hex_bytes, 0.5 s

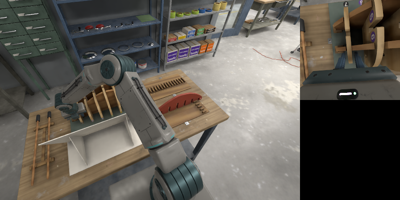R -425 683 495, -15 94 32, 91 0 42, 28. Base. Camera 1609, 0 74 67, 100 0 0

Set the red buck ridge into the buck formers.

8FC9A73E78047A46FABF6800800800
